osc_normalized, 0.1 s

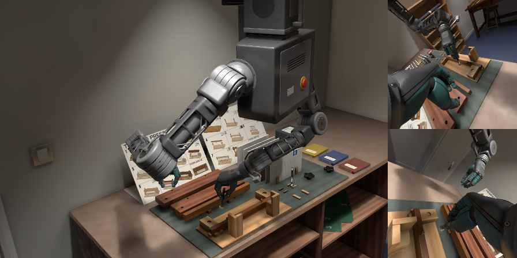R 152 120 150, 24 1 -97, 86 47 22, 0, tips 16 40 125, 24 55 125, 7 56 126, -10 41 59. L 347 234 205, 1 2 -100, 68 73 2, 27, tips 15 -25 125, 24 -67 125, 6 -68 125, -10 -40 66. Base. Camera -661 1316 1059, 57 -72 -39, -80 -60 -6

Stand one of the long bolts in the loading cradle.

[0.027, 0.107, -0.025, 0.002, -0.029, 0.088, 1.00, 0.000, 0.000, 0.000, 0.000, 0.000, 0.000, 0.000, 0.000, 0.000, 0.000, 0.000, 0.000, 0.017, 0.014, -0.005, 0.001, -0.006, 0.050, 0.44, 0.000, 0.000, 0.000, 0.000, 0.000, 0.000, 0.000, 0.000, 0.000, 0.000, 0.000, 0.000, 0.000, 0.000, 0.000]
